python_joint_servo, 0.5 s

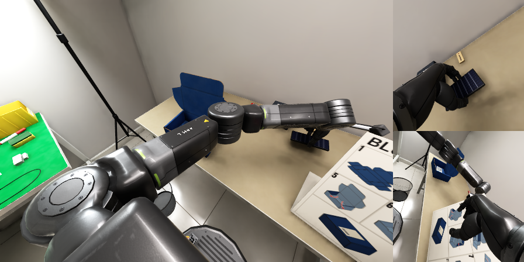R joints 26 77 6 132 111 -69 -13, 341 -233 1016, 10 20 -97, 48 85 22, 32, tips 15 14 125, 15 79 126, 6 43 75, -10 40 66, -22 39 60. L joints 87 -6 -82 48 47 -68 62, 663 -90 862, 1 -5 -100, -100 -1 -1, 53, tips 16 -12 124, 23 -81 125, 6 -79 125, -10 -43 55, -22 -42 51. Torso joints 226. Base. Head 38 42. Camera 110 49 1314, 51 46 -73, 61 -79 -7
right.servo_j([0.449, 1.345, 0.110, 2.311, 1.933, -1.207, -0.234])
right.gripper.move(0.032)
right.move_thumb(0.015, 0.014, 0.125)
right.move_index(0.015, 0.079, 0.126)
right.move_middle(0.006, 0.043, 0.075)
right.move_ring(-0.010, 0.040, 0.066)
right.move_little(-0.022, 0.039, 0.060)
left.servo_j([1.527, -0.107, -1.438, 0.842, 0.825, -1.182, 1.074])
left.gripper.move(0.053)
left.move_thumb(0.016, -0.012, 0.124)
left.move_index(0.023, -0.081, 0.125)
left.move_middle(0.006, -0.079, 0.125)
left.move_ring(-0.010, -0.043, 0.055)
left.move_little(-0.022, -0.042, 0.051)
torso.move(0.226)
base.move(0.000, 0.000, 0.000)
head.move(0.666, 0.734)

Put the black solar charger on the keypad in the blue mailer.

right.servo_j([0.444, 1.344, 0.117, 2.311, 1.935, -1.209, -0.234])
right.move_thumb(0.015, 0.015, 0.125)
right.move_ring(-0.010, 0.040, 0.065)
right.move_little(-0.021, 0.040, 0.059)
left.servo_j([1.559, 0.246, -1.428, 1.334, 0.867, -1.286, 1.177])
left.gripper.move(0.038)
left.move_thumb(0.017, -0.032, 0.121)
left.move_index(0.023, -0.073, 0.125)
left.move_middle(0.006, -0.068, 0.123)
left.move_little(-0.021, -0.041, 0.051)
head.move(0.663, 0.734)
